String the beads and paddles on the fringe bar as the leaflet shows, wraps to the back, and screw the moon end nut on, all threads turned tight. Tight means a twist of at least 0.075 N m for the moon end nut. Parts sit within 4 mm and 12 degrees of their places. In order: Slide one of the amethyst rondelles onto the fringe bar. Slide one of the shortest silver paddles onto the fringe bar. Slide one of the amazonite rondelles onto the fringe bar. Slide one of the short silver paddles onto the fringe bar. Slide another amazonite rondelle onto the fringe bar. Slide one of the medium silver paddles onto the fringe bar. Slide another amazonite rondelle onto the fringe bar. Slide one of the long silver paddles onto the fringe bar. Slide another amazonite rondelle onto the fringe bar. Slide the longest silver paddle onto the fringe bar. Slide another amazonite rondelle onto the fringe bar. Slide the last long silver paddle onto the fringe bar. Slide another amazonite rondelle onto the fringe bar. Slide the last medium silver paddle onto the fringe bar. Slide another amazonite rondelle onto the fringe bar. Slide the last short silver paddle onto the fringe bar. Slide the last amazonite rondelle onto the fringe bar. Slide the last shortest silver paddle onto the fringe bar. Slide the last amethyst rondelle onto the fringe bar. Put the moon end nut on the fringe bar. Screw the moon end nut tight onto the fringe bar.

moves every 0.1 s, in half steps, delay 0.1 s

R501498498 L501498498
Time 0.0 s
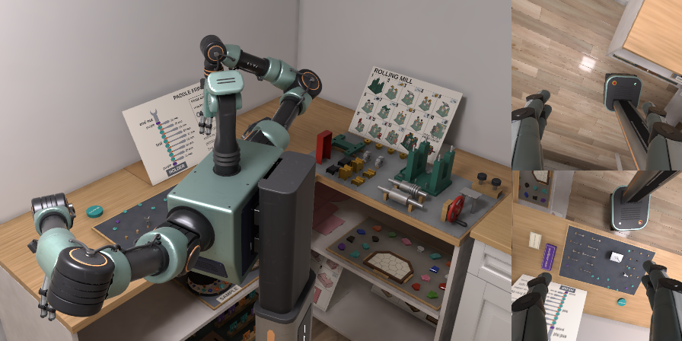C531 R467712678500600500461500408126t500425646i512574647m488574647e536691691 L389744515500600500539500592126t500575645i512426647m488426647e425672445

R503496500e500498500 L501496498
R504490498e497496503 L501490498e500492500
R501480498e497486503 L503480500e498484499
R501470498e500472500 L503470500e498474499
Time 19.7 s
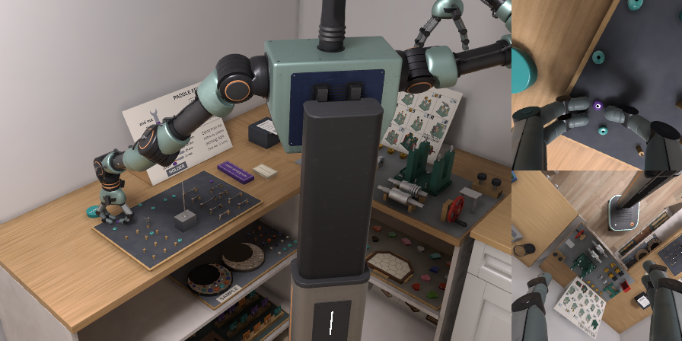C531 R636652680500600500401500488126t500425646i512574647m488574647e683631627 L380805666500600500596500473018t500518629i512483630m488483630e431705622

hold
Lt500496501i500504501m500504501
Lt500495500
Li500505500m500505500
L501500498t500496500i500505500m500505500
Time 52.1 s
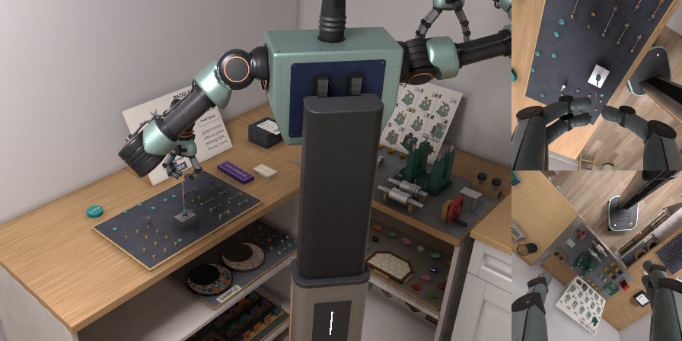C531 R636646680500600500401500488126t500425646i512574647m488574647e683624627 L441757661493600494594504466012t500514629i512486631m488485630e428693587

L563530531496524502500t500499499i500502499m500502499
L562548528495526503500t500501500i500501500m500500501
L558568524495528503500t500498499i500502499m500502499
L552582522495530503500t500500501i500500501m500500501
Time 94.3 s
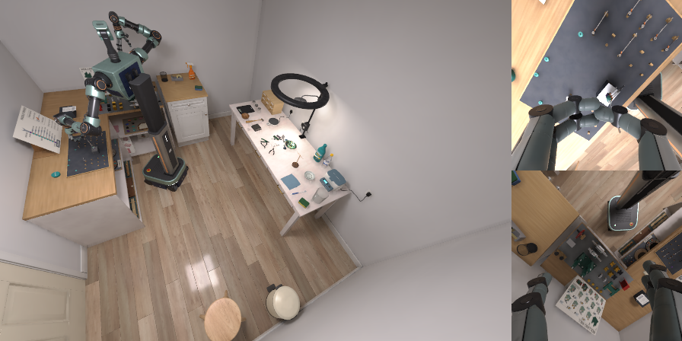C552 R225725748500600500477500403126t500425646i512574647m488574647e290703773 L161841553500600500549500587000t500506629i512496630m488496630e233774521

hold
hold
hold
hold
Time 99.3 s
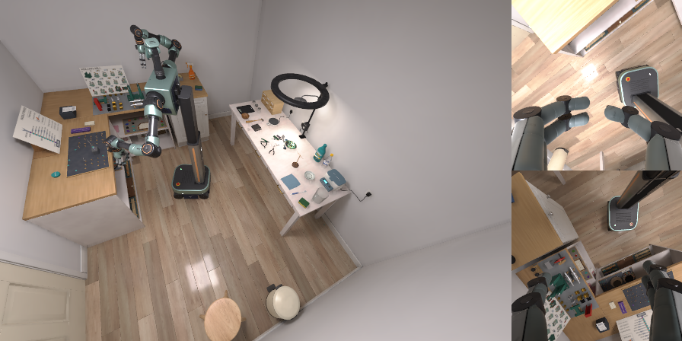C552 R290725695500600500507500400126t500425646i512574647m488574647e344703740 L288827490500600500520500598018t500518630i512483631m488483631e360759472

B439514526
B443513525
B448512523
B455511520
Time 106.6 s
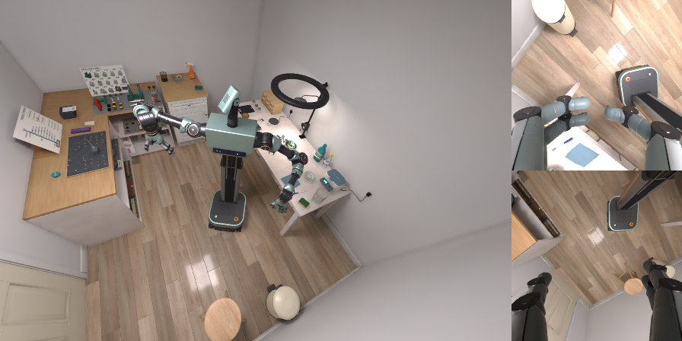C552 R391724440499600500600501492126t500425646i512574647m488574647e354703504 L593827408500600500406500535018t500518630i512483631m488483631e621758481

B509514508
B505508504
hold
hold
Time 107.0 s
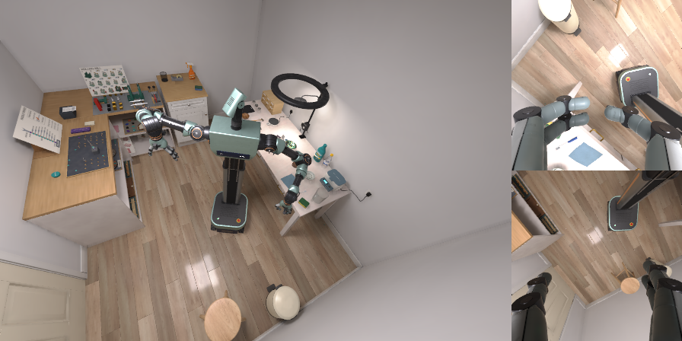C552 R397724434500600500600500494126t500425646i512574647m488574647e360703495 L599827406500600500406500533018t500518630i512483631m488483631e628758480

hold
hold
hold
hold
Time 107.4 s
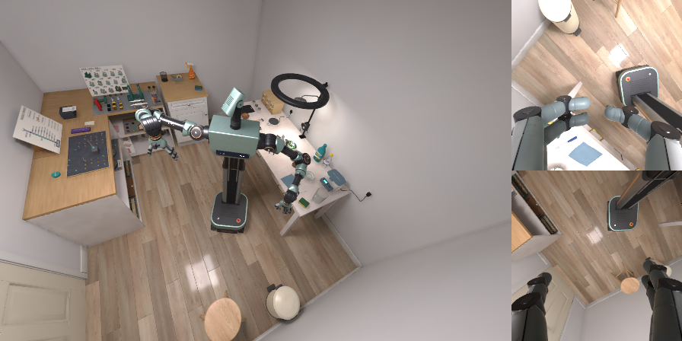C552 R396725435500600500600500494126t500425646i512574647m488574647e360703495 L598827406500600500406500533018t500518630i512483631m488483631e628758479

hold
hold
hold
hold
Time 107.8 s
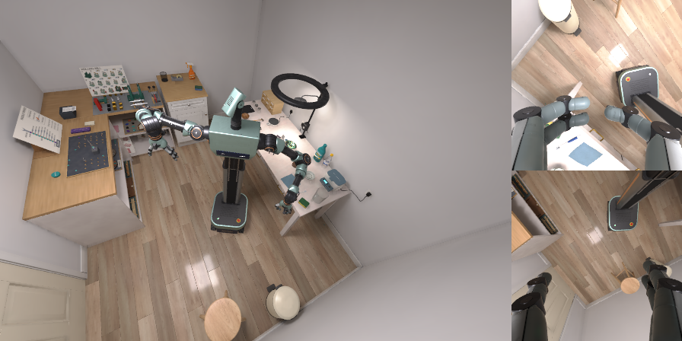C552 R396725434500600500600500494126t500425646i512574647m488574647e360703495 L599827406500600500406500533018t500518630i512483631m488483631e628758479

R498490506495502502500 L499498497500508500500
R497478508490502505500 L498498493500516500500
R496464511483504507500 L498496487500526500500
R495454515478506507500 L499496485500534500500
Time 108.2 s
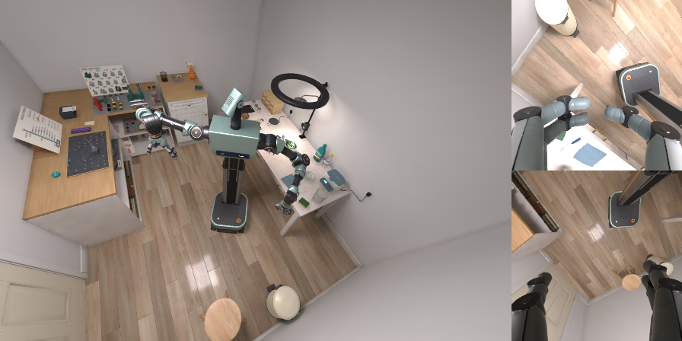C552 R396723435498600497600502493126t500425646i512574647m488574647e360703496 L598827405500600500407500538018t500518630i512483631m488483631e627761479

R494450519478506509500 L496496482500538500500
R493452521478508509500 L496496482498538499500
R494454523476508509500 L496494482498538499500
R494454523476508509500 L496496480500538500500
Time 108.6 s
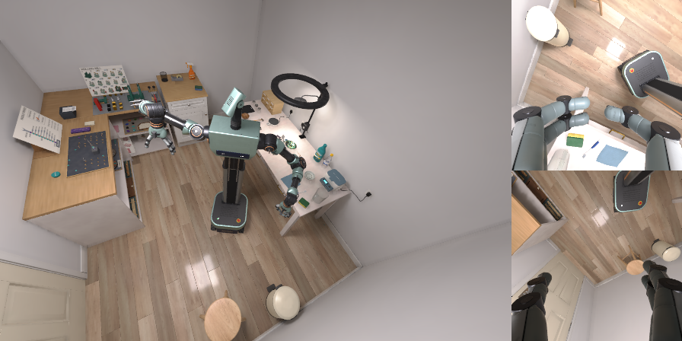C552 R394713438491598482599507488126t500425646i512574647m488574647e363699504 L598826401500600500420500560018t500518630i512483631m488483631e622768477

R493456525476508509500 L496496480500538500500
R495456528476508509500 L496496480500538500500
R496458530476508509500 L496496482500538500500
R495460532478510507500 L498496482500538500500
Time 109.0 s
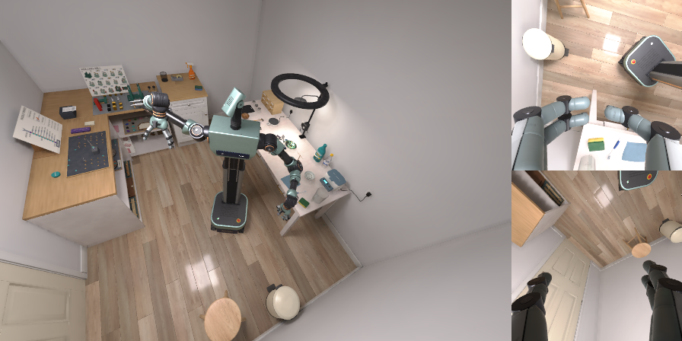C552 R393703443482591464597511480126t500425646i512574647m488574647e365699512 L597826396500600500443500582018t500518630i512483631m488483631e617774473

R497462535477510507500 L498496482500538500500
R496464537477508507500 L496496482500538500500
R496466537477508507500 L496494480498538499500
R496468537477510507500 L496496480498538499500
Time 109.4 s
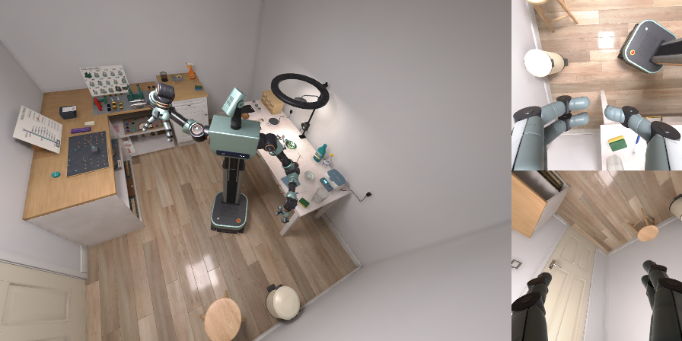C552 R392696448476584452595512473126t500425646i512574647m488574647e369700522 L596825392500600500464500593018t500518630i512483631m488483631e612778469

R497470539477510505500 L496496480500538500500
R498472542477510505500 L496496482500536500500
R498474542477510505500 L496496482500536500500
R498476544477510505500 L496496480500538500500
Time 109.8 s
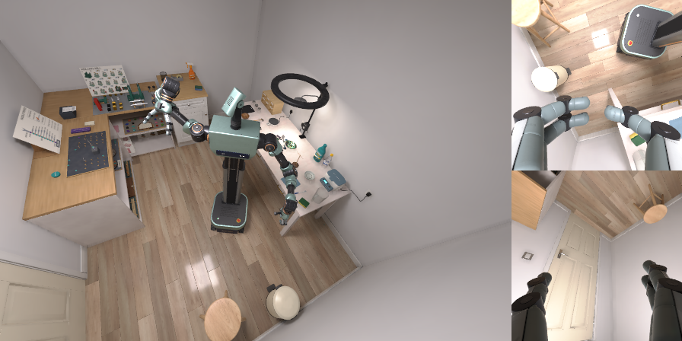C552 R391689457467572439592510463126t500425646i512574647m488574647e373704530 L595825387500600500494500600018t500518630i512483631m488483631e608781465

R498478544477510505500 L496496480500540500500
R498482544478512503500 L496496480498538499500
R498484544478512503500 L496496482498538499500
R497486546478510503500 L498496482500538500500
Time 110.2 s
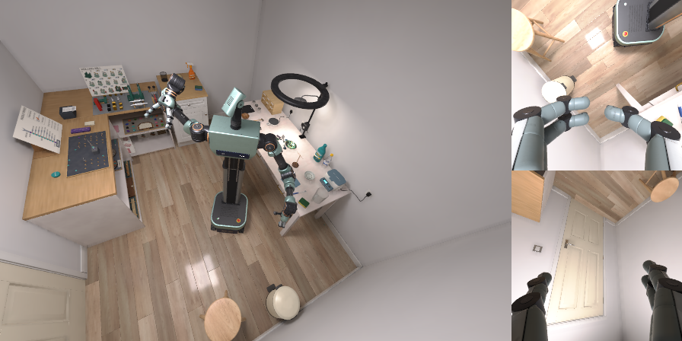C552 R390684465460560431589506454126t500425646i512574647m488574647e378711539 L594824383500600500522500598018t500518630i512483631m488483631e604783460

R499488546478510503500 L496496480500538500500
R499490546478512503500 L496496480500538500500
R500492544478510501500 L496494480500536500500
R498494542478510501500 L498496482500532500500
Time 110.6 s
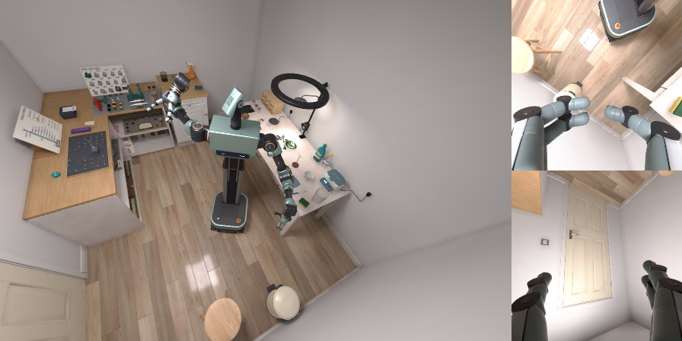C552 R390682473454549426585501448126t500425646i512574647m488574647e384719545 L594823379500600500545500589018t500518630i512483631m488483631e600784456

R500496532483508500500 L498496487500526500500
R499498521489506501500 L498498493500518500500
L499498496
R501500504
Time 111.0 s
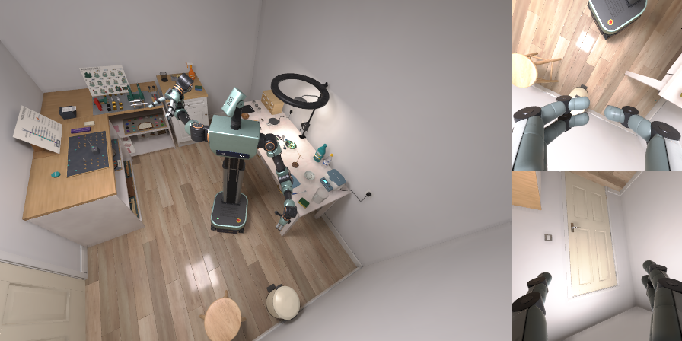C552 R390681480449539423582495443126t500425646i512574647m488574647e387726548 L593823376500600500562500579018t500518630i512483631m488483631e598784453

hold
hold
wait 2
R499498504
hold
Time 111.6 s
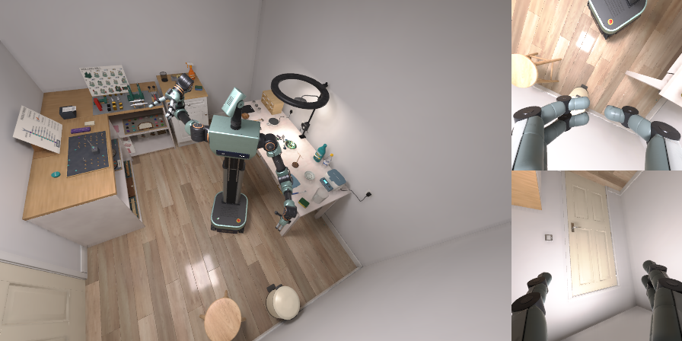C552 R390681480449539423582495443126t500425646i512574647m488574647e388727548 L593823376500600500562500579018t500518630i512483631m488483631e598785452

hold
hold
B501500502
R501498503 B505500507
B511501516
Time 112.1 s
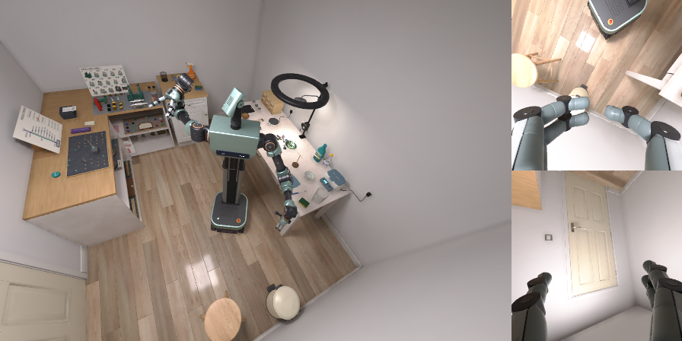C552 R390681480449539423582495443126t500425646i512574647m488574647e388727548 L593823376500600500561500579018t500518630i512483631m488483631e598785453

B517502525
B522503534
B527504541
B533504549
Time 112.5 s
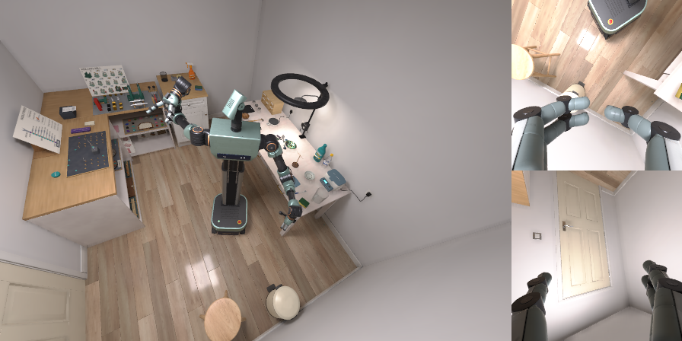C552 R392681465456539419586495450126t500425646i512574647m488574647e386727535 L603823377500600500555500584018t500518630i512483631m488483631e601785453

B537505556
B541506563
B544507568
B549508574
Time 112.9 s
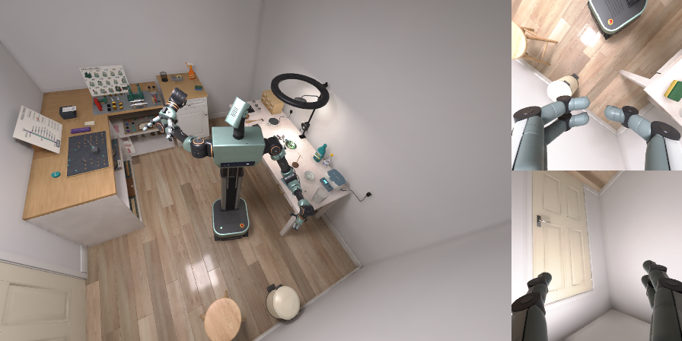C552 R401681431470539413594495465126t500425646i512574647m488574647e383727502 L624823380500600500540500592018t500518630i512483631m488483631e609785455

B551508578
B554509582
B556509585
B556509586
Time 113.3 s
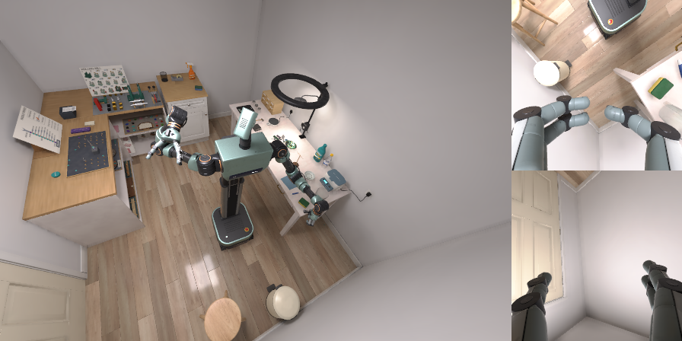C552 R423681389491539408599495488126t500425646i512574647m488574647e389727455 L652823390500600500518500598018t500518630i512483631m488483631e619785459

B555509585
R502498505 B555510585
B556510585
B553509581
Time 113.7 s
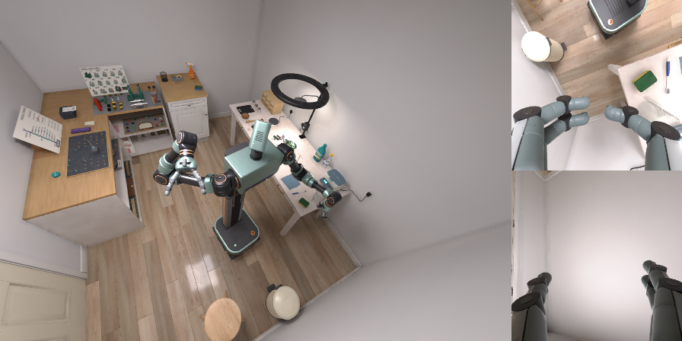C552 R457681349514539409599495512126t500425646i512574647m488574647e407727405 L678823408500600500493500600018t500518630i512483631m488483631e629785467

B554508581
B550508576
B546507571
B543507567
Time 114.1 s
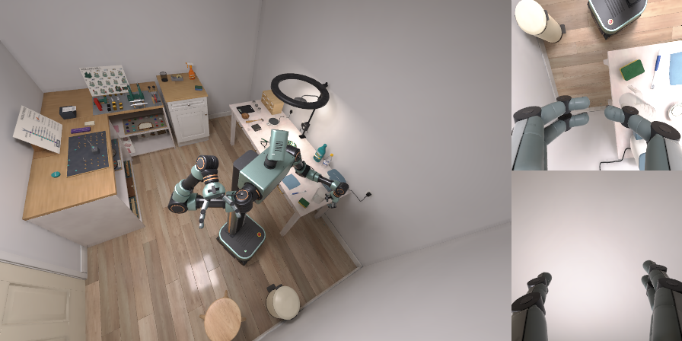C552 R496681322534540415594495534126t500425646i512574647m488574647e435727364 L698823429500600500471500596018t500518630i512483631m488483631e637784476

B540506562
B535505554
B530504545
B526503538
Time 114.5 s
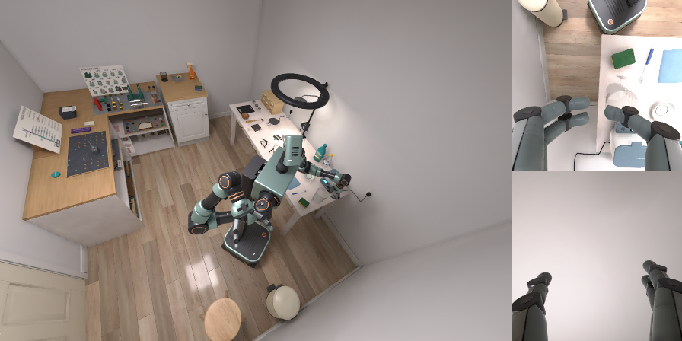C552 R528681309548539421586495550126t500425646i512574647m488574647e462727339 L709823449500600500455500589018t500518630i512483631m488483631e641784485

B520502530
B514501522
B508501513
hold
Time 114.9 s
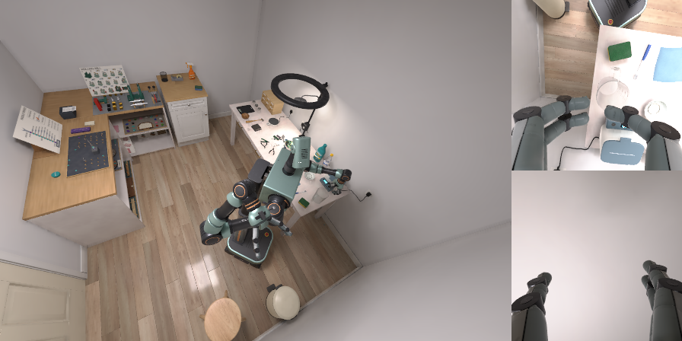C552 R544681304554539425582495556126t500425646i512574647m488574647e478727327 L713823457500600500448500585018t500518630i512483631m488483631e642784489

hold
hold
hold
hold
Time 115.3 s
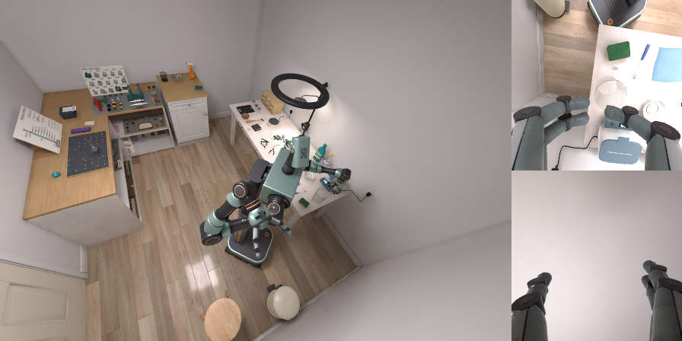C552 R544681304554539426582495557126t500425646i512574647m488574647e480727326 L712823459500600500447500585018t500518630i512483631m488483631e642784490

hold
hold
hold
hold
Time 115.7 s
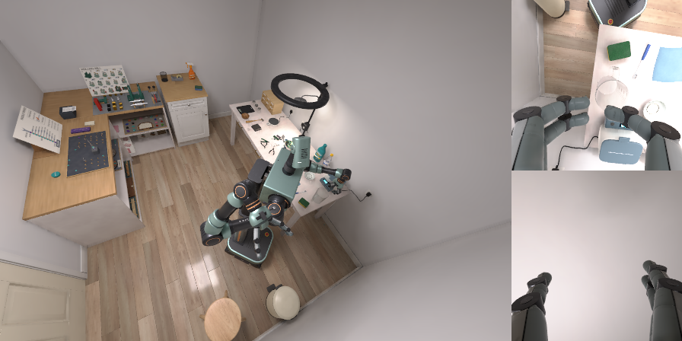C552 R545681304554539426582495557126t500425646i512574647m488574647e480727326 L713823459500600500447500585018t500518630i512483631m488483631e642785490

hold
B503500500
B509500500
B518500500
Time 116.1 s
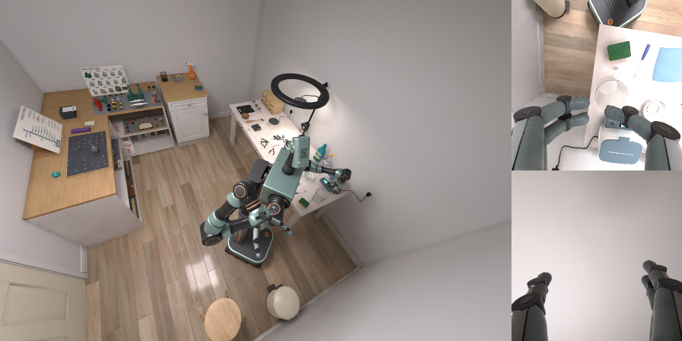C552 R544681304554539426582495557126t500425646i512574647m488574647e480727326 L713823459500600500447500585018t500518630i512483631m488483631e643785489

B527500500
B536500500
B543500501
B549500501
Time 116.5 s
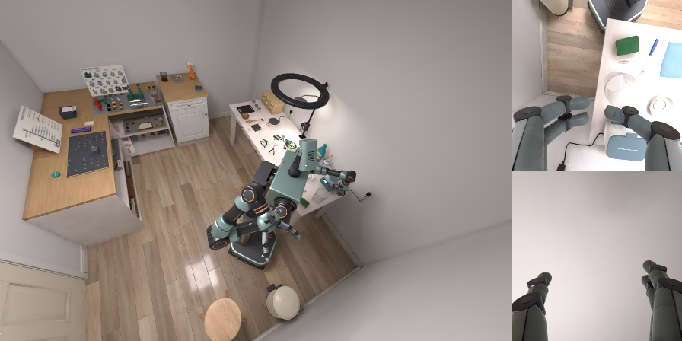C552 R552681300555539426582494557126t500425646i512574647m488574647e490727322 L722823455500600500447501585018t500518630i512483631m488483631e652785485

B556500500
B561500500
B565501501
B569501501
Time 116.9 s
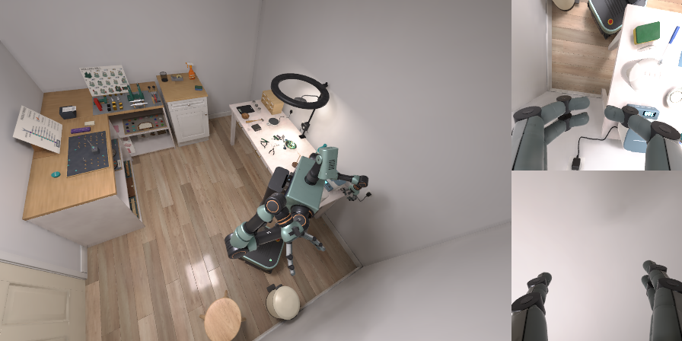C552 R578681289555539426582495557126t500425646i512574647m488574647e511727313 L746823444500600500447500585018t500518630i512483631m488483631e673785476

B573500500
B574500500
B574500501
B572500501
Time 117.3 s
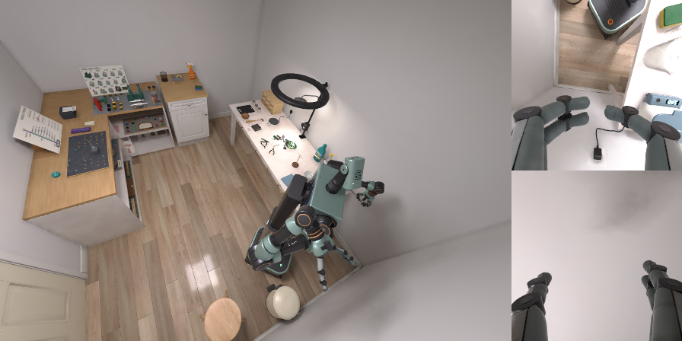C552 R602681279555539426582495557126t500425646i512574647m488574647e538727301 L771823434500600500447500585018t500518630i512483631m488483631e700785465

B569500501
B567500500
B564500500
B559500500
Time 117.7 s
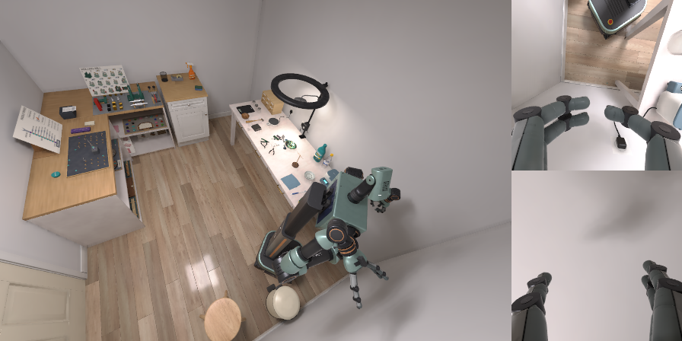C552 R633681266555539426582495558126t500425646i512574647m488574647e565727289 L801823421500600500447500585018t500518630i512483631m488483631e727785453

B553501501
B545501501
B539500500
B530500500
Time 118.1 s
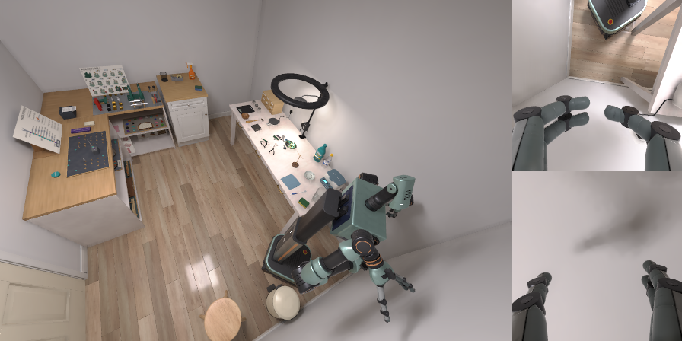C552 R654681257555540426582495558126t500425646i512574647m488574647e586727280 L821823413499600500447500585018t500518630i512483631m488483631e748785445

B522500500
B513500500
hold
hold
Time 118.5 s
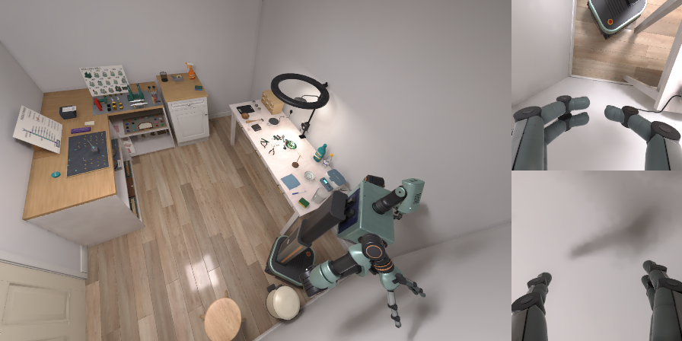C552 R661681254555539426582495558126t500425646i512574647m488574647e595727277 L828823410500600500447500585018t500518630i512483631m488483631e757784441

hold
hold
hold
hold
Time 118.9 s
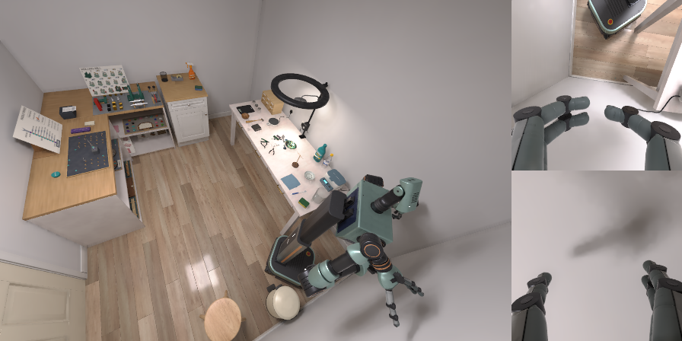C552 R659681255555539426582495558126t500425646i512574647m488574647e595727276 L827823411500600500447500585018t500518630i512483631m488483631e757785441

hold
hold
hold
hold
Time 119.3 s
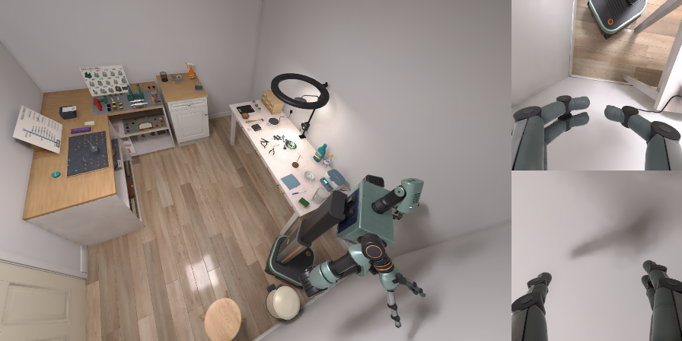C552 R660681254555539426582495558126t500425646i512574647m488574647e595727276 L828823410500600500447500585018t500518630i512483631m488483631e757785441

R497502501 L497500501
R500506500e500508500 L500506500e500508500
R500512500e499514502 L500514500e500516500
R498520499e499522504 L500520500e500522500
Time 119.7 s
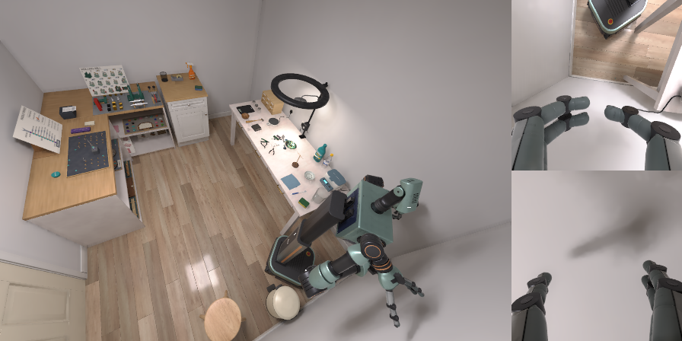C552 R660682255555539426582495558126t500425646i512574647m488574647e596727276 L828824410500600500447500585018t500518630i512483631m488483631e757785441

R497526501e499528502 L500526500e500528500
R497534501e499534502 L497532501e500534500
R497540501e500540500 L497538501e500540500
R500544500e502544494 L499544502e500544500
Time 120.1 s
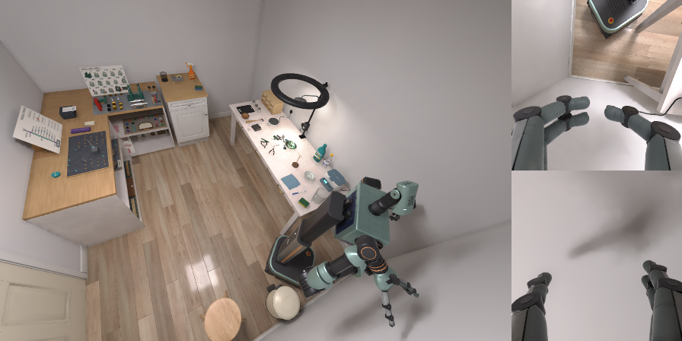C552 R660688255555539426582495558126t500425646i512574647m488574647e596733276 L828830410500600500447500585018t500518630i512483631m488483631e757791441

R500550500e505548487 L500550500e499546497
R500554500e508552482 L500554500e497548497
R498546499e503546492 L498546499e498544499
R498544499e501544498 L498544499e500544500
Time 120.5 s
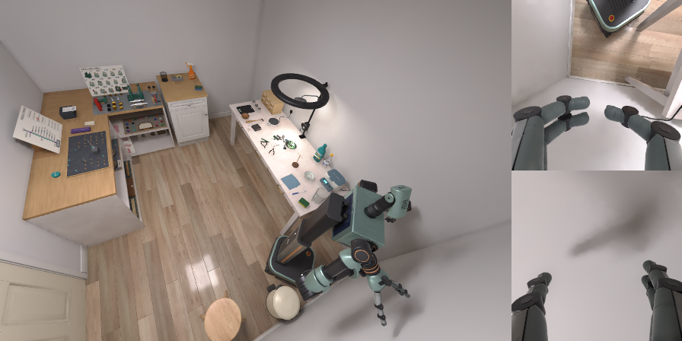C552 R660699255555539426581495558126t500425646i512574647m488574647e597743274 L828841410500600500447500585018t500518630i512483631m488483631e757800440

R497542501e499542504 L500542500e500544500
R497542503e499542504 L499542502e500544500
R497540501e499542502 L500540500e500542500
R497542501e501544498 L498542499e500542500
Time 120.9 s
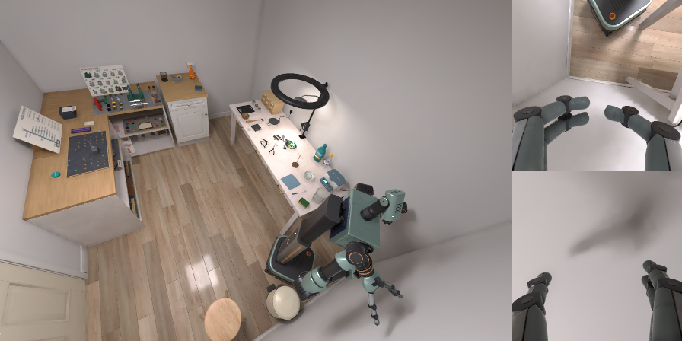C552 R660707255555539426582495558126t500425646i512574647m488574647e597752274 L828849410500600500447500585018t500518630i512483631m488483631e757809440

R500542500e501542498 L498540499e500542500
R500540500e499540502 L500538500e499540502
R500542500e501542498 L499540502e500542500
R497542501e500544500 L499542502e500544500
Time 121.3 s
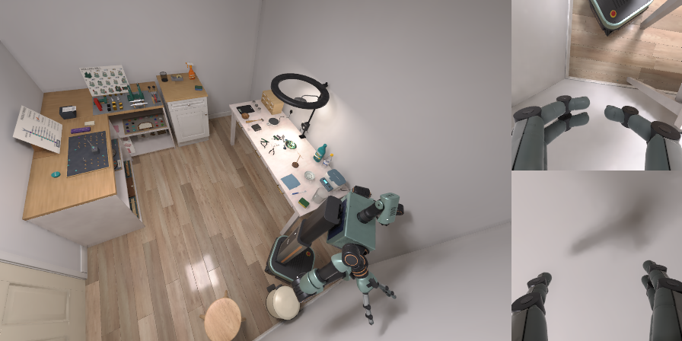C552 R660717255555539426582495558126t500425646i512574647m488574647e597761273 L828859410500600500447500585018t500518630i512483631m488483631e757818440

R497540501e499542504 L499540502e500544500
R497542501e500544500 L500542500e500544500
R497542501e501542498 L500542500e500542500
R500542500e501542498 L498542499e500542500
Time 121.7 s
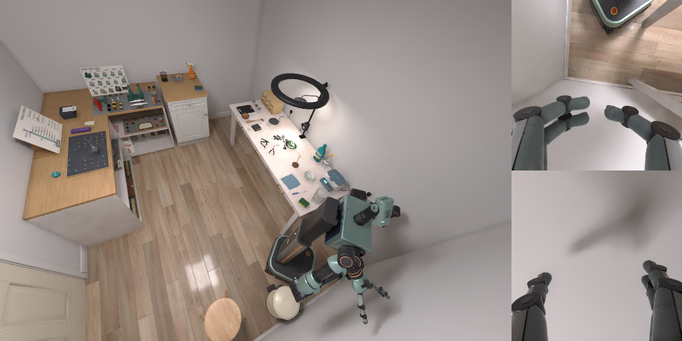C552 R660726255555539426581495558126t500425646i512574647m488574647e597770273 L828868410500600500447500585018t500518630i512483631m488483631e757827440

R500540500e499542502 L498540499e500542500
R500540500e499540502 L498540499e500542500
R497540501e499542504 L499540502e500542500
R497538501e499540504 L499538502e500540500
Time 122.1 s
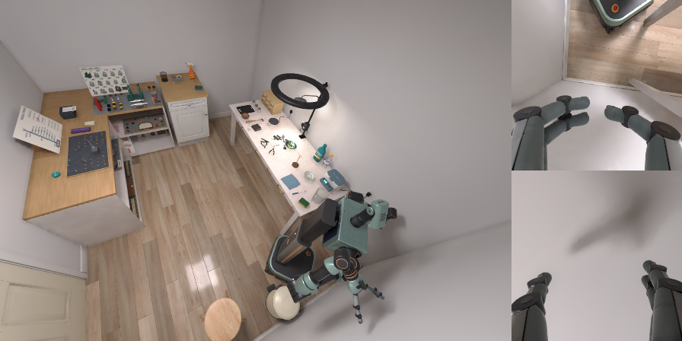C552 R660735255555539426582495558126t500425646i512574647m488574647e597779273 L828877410500600500447500585018t500518630i512483631m488483631e757836440

R497540501e499542502 L500540500e500542500
R498542499e501544496 L500542500e500542500
R500542500e500542500 L500540500e500542500
R500544500e501544498 L500542500e500544500
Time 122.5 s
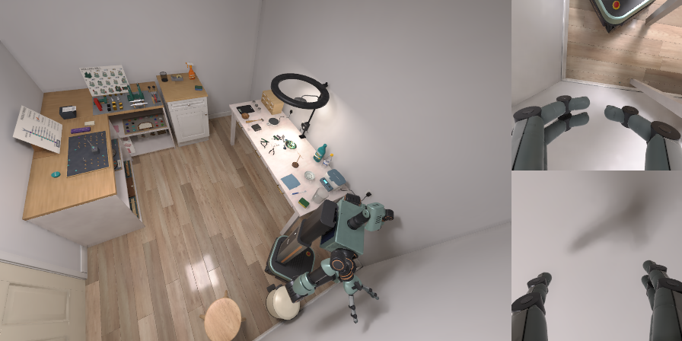C552 R660744255555539426582495558126t500425646i512574647m488574647e597788273 L828886410500600500447500585018t500518630i512483631m488483631e757845440

R497542501e499542504 L498540499e500544500
R497542501e499544502 L497544501e499544502
R497540501e500542500 L499542502e499542502
R499542502e501544496 L499544502e500542500
